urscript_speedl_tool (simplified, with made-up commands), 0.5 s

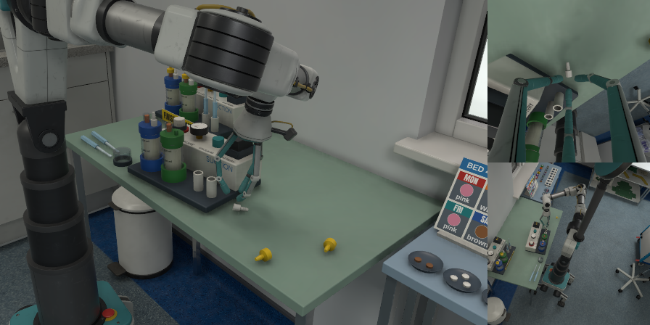R -1 542 963, -20 98 2, -57 -10 -82, 28, tips 0 -20 199, 18 11 200, -17 10 200. Base. Camera 1394, 1 44 90, 100 -3 0

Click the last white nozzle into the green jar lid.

speedl(in_tool([0.001, 0.002, 0.024, 0.00, 0.00, -0.02]), a=5)
rq_move(214)
set_thumb([0.000, 0.000, 0.000])
set_index([0.000, 0.000, 0.000])
set_middle([0.000, 0.000, 0.000])
set_base([0.000, 0.000, 0.000])
